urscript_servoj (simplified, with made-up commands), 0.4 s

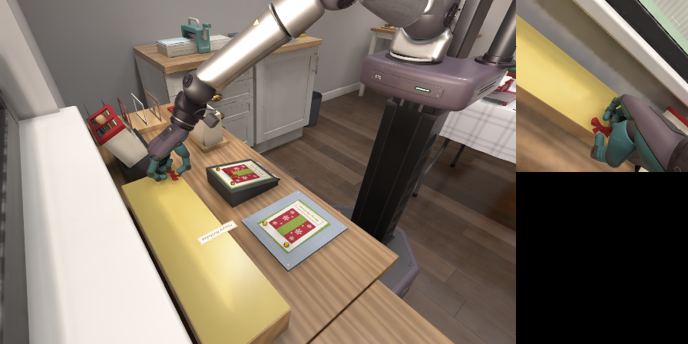R joints 3 78 -39 66 -80 -37 95, 699 -220 65, 0 0 -100, 100 -2 0, 14, tips 18 26 106, 18 67 107, 6 43 75, -10 40 66, -21 39 60. Torso joints 774. Base. Camera 855 337 486, -49 -63 -60, -79 62 0
servoj([0.0590, 1.3586, -0.6871, 1.1455, -1.3954, -0.6479, 1.6627])
rq_move(217)
set_thumb([0.018, 0.026, 0.106])
set_index([0.018, 0.067, 0.107])
set_middle([0.006, 0.043, 0.075])
set_ring([-0.010, 0.040, 0.066])
set_little([-0.021, 0.039, 0.060])
set_torso([0.774])
set_base([0.000, 0.000, 0.0000])

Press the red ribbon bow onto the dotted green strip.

servoj([0.0589, 1.3571, -0.6886, 1.1456, -1.4005, -0.6506, 1.6667])
rq_move(229)
set_thumb([0.017, 0.031, 0.106])
set_index([0.017, 0.062, 0.108])
